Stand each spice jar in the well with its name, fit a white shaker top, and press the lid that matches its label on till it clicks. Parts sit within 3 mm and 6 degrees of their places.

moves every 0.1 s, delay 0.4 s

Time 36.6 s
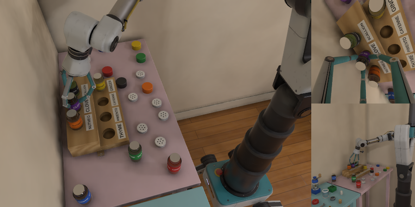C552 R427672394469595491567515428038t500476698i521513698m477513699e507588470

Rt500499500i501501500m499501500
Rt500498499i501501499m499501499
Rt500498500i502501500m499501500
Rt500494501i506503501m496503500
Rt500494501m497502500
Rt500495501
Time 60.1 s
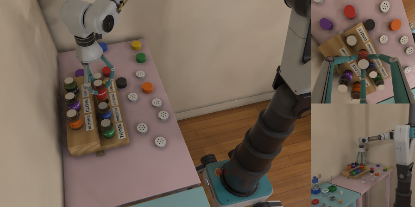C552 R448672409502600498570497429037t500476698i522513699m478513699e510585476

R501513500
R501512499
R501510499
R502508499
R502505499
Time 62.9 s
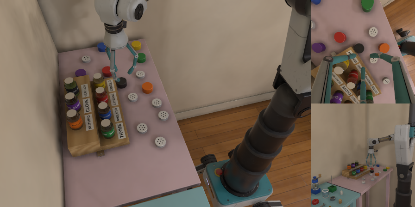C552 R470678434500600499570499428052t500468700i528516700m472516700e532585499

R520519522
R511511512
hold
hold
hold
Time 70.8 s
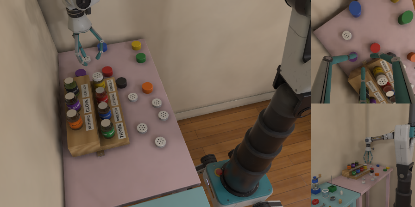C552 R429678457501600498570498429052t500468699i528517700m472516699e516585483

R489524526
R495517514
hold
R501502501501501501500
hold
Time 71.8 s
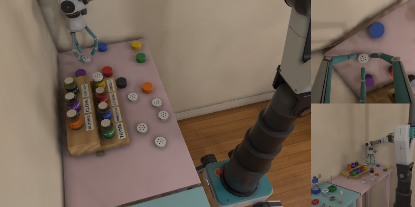C552 R420692477500600499570499428052t500468699i528517700m472516699e510594472

R503505499
R503510498
R503513498
R503512498t500505501i495496500m504498501
R503508499t500511501i490494500m509495501
R502504498t500511500i491494500m510494500
Rt500505498i494496498m506496498
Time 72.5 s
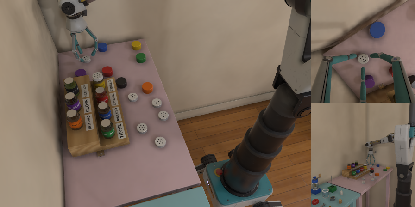C552 R420694477500600500570500428052t500468699i528517700m472516699e509595470

Rt500512496i484491495m515491495
Rt500521493i473484489m526485490
Rt500525491i469482487m531482487
hold
Rm531481487
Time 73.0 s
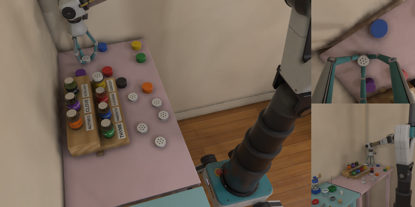C552 R420697477500600500570500428035t500476699i520512699m478513700e509597469

hold
R503492498t500523493
R503480495e501489506
R504465486e502481514
R504452474e503475516
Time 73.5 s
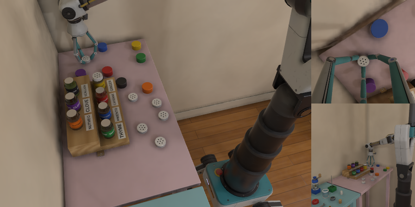C552 R420697477500600500570500428032t500479698i519511699m479513699e509597468

R505447459
R504448448
R505452440500499499500
R505457436499499499500
R505461433e489486485
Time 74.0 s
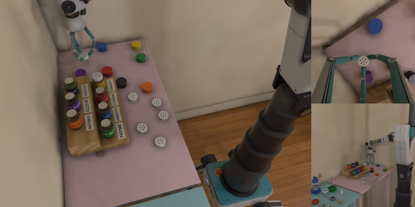C552 R420685470500600500570500428032t500479698i519511699m479513699e511589475

R504464432499500499500t500522493i469482487m531479487e486486479
R504467430499500499500e485487475
R505469429e486489473
R505473430499500499500e485492470
R505477432e484493467
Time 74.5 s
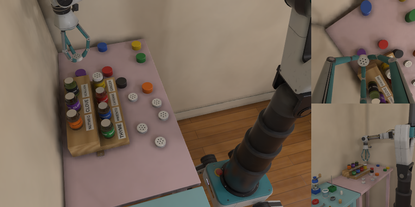C552 R421669446500600499570499429032t500479698i519512699m479513699e509583473

R504485441
R503495455
R503501472
R502502486499500500500
hold
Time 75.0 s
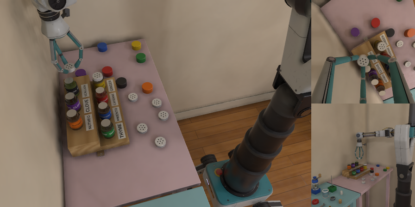C552 R421659419502600498570498429032t500478698i518512699m479512699e503579462

hold
hold
hold
R502503500m532481486
R503507500
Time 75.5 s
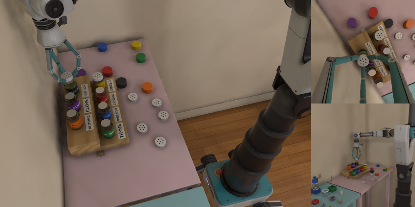C552 R421660412502600498570497429032t500478698i518512699m479512699e501579458

R503511500
R502512500500500501500
R501511499
R501510499
R501507499
R502506499
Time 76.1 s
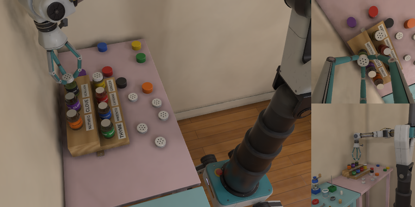C552 R422663412502600497570497429032t500478698i518512699m479512699e501581458

hold
hold
hold
Rt500511497i484490494m517490494
Rt500499500i500500501m500500501
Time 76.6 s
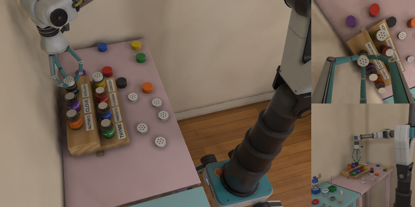C552 R422666412501600497570497429032t500478698i518512699m479512699e501582458

R502500499i501500500m499500500
Rt500499500i501501500m499501500
Rt500499500i501501500m499501500
Rt500498500i502501500m498501500
Rt500492501i507504500m494503500
Ri507503500m495503500
Rm497501500
hold
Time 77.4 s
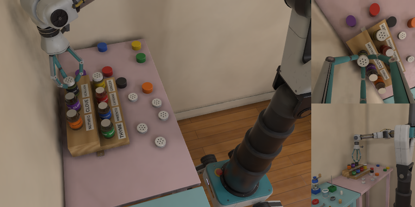C552 R422666412501600497570497429038t500476699i521513700m477514700e502583458

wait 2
R501497500
hold
R501491500
R502481499
R510476500
R524479502501501500500
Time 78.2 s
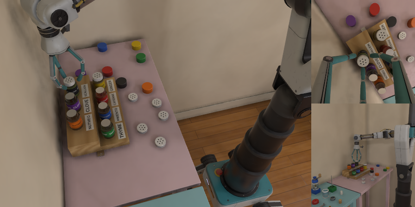C552 R422666412501600497570497429052t500468700i528516700m471516700e501583458

R541489504501502500500e516494536
R556501507501504500500e522497546
R567511508501505500500
R572518508500506500500
R573522508500506499500
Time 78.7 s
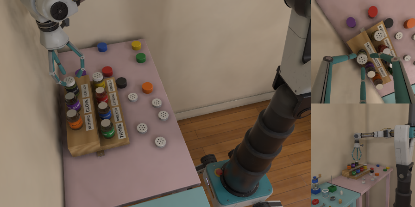C552 R425660412501600498570498428052t500468700i528516700m471516700e504580464

R572525508500506499500
R570530507501506499500e529510535
R567537506501506500500e527511530
R558543505501506500500
R547550504500505500500
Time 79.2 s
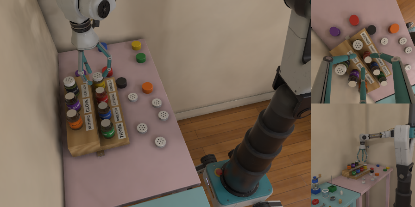C552 R450666415500600499565499424052t500468700i528516700m471516700e515582483

R533548503500504500500
R520541502500503500500
R511528500
R505515499
hold
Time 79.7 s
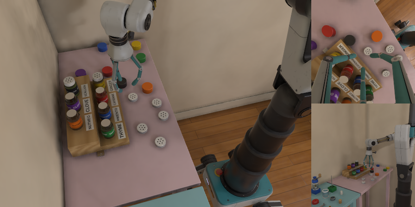C552 R474682418500600500558500419052t500468700i528516700m471516700e524588492

hold
hold
hold
R501504499
R500509500
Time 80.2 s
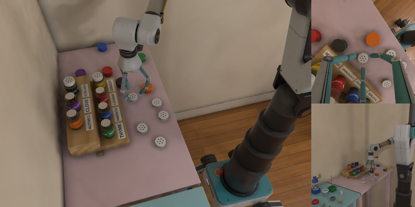C552 R477691418500600500557500418052t500468700i528516700m471516700e525591492

R500514500
R500514500t500503500i498498500m503499500
R501511499t500509500i493496500m508496500
R501508499t500503500i499499500m502499500
Rt500507498i490495497m510494497
Rt500502500i498499500m502499500
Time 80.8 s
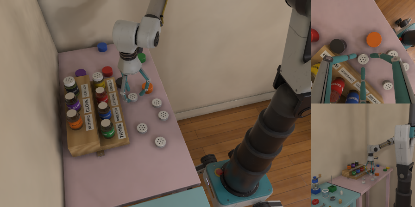C552 R477695418500600500557500418051t500469700i527516700m472516700e524592491

Rt500504500i497498500m504498500
Rt500505499i494496499m507496499
Rt500514495i481489493m519489493
Rt500522492i470483488m529483488
R501494499t500522492i470483487m529483487
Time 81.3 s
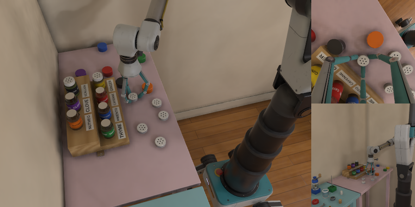C552 R477697418500600500557500418037t500476699i522513699m479513699e524593490

R500484499i471482488
R496470497
R489456495500500499500e496480501
R480448492
R469446489499500499500
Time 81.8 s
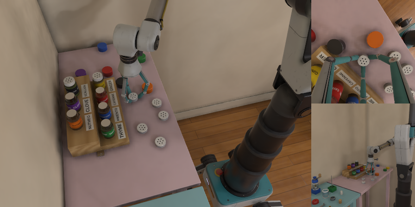C552 R477696418500600500557500418033t500478698i520513699m481511699e524593491

R461450486
R454456484
R452463482
R452471482499500500500
R460483485
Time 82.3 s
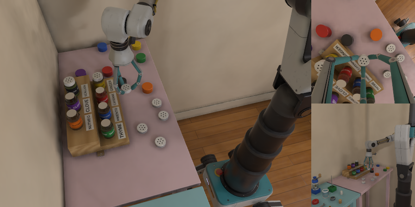C552 R468678415500600499557499418032t500478698i520513699m481511698e520586488

R472495489t500520494i471481487m529484488
R484504493
hold
hold
hold
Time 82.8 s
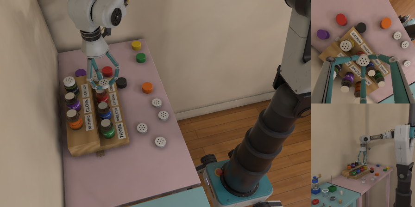C552 R450668409501600498557498418032t500478698i520512699m481512698e512583478

hold
R501503499
R500507499e498501497
R500511499501500499500
R500512499
R501511499
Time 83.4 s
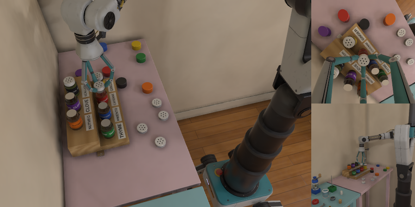C552 R448670409501600498557498418033t500478698i521512699m481512698e511584476

R502510499
R502508499
R502506499
R501504499
hold
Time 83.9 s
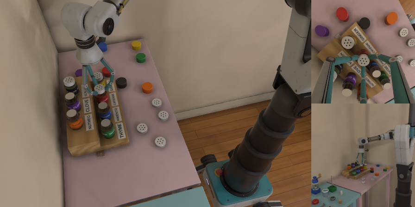C552 R448675409502600499557498418033t500478698i521512699m481512698e510585475

Ri469482487
hold
hold
R501499499
hold
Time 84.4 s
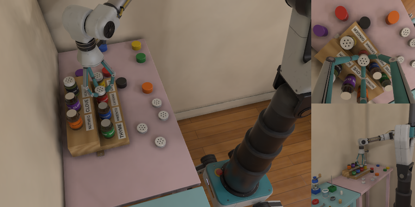C552 R448676409502600499557498418032t500478698i520512699m481512698e510586474

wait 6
Rt500514496i478487491m520488492
Rt500504499i493496498m506496498
R502500500t500499500i501500500m499500500
Rt500499500i501501500m499501500
Rt500498500i501501500m499501500
Rt500498500i502501500m499501500
Rt500494500i505502500m495503500
Rt500494501m494503500
Rt500495501
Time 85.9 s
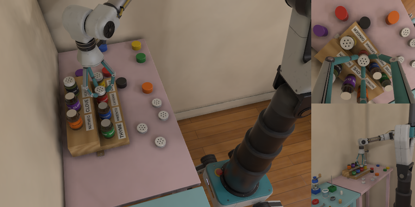C552 R448676409502600499557498418038t500476698i522514699m479513699e510586474

hold
Ri501500501m499500501
hold
R501498499t500499500
hold
R501495499
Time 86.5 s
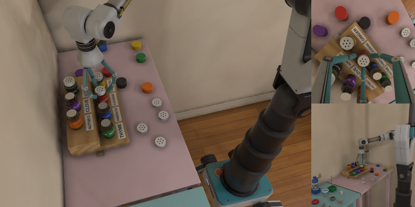C552 R448676409502600499557498418052t500468699i528516700m472516700e510586475

R502486499
R504476498
R514472496500499500500
R527475493500497500500
R545488490500495501500
R558502487500492501500
R566515485500490500500e514506519
R568522484500488500500e512508515
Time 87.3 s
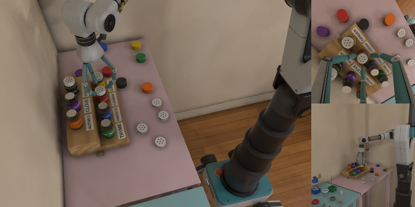C552 R451669408502600498557498418052t500468699i528516700m472516700e511583477

R568526484501487500500
R568529484501487500500
R568529484501487500500
R566530485500488500500
R563530486500489500500
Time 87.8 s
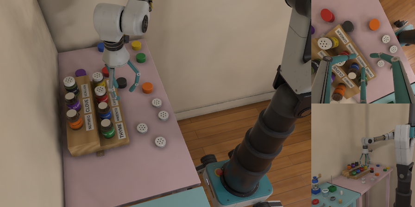C552 R474674402500600499568499427052t500468699i528516700m472516700e516586483

R557528487500491500500
R545524489500493500500
R532518492
R518511495500497500500
hold
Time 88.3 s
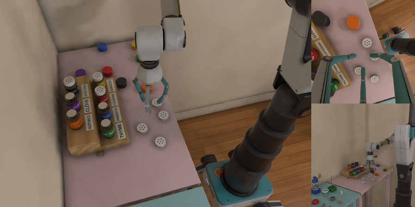C552 R500686396500600500579500438052t500468699i528516700m472516700e518594483

R504501499
hold
hold
R501500499
R500504500
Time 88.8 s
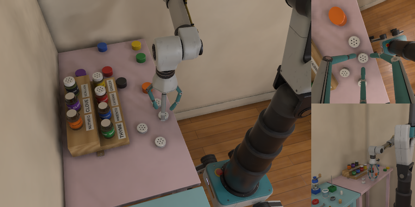C552 R508691394500600500582500442052t500468699i528516700m472516700e518598482

R500509500
R500513500e502503502
R501514499t500502501i497498500m503498500e501503500
R500512499t500507501i492496500m508495500
R500508499t500511501i490494500m510494500
R501504499t500504499i494497499m505497499
Rt500511496i486492495m514492495
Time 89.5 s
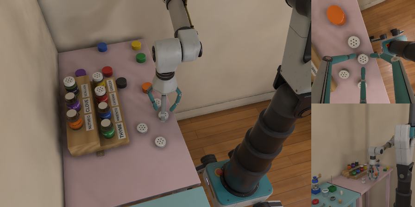C552 R507694394500600500581500442052t500468699i528516700m472516700e518599482

Rt500519493i475486490m525486490
Rt500525492i469483487m531483487
Rt500523492
Rt500522493m531483487
R498495498i470482487
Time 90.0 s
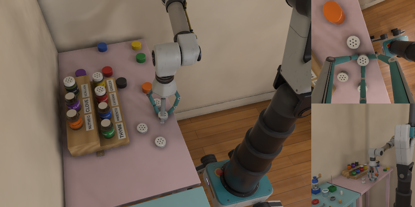C552 R507697394500600500581500442034t500476699i520511699m480511699e518600481

R493486495
R481475490
R468466484
R456462478500500499500
R449461475
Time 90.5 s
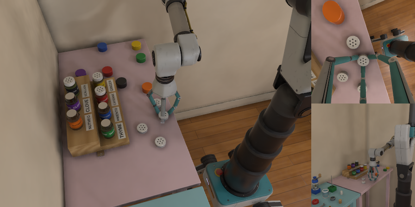C552 R507697394500600500581500442032t500478698i520511699m480511699e518599481

R446462473499500499500i469483487
R445463473e480479473
R444464472
R443465472
R444469471500500500500
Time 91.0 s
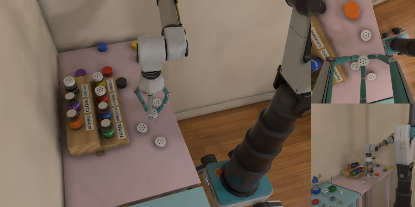C552 R492684388501600500581499442032t500478698i520511699m480512699e511592474

R446474473
R454483477499500500500
R466494483
R479501489t500520494m532483487
hold
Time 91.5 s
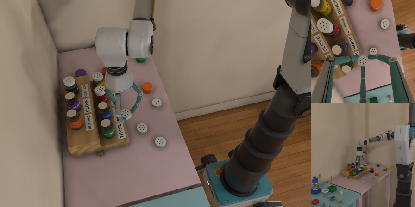C552 R469671377502600499581498442032t500478698i520512699m480511699e502586460

hold
hold
Ri468483487
hold
R501500499
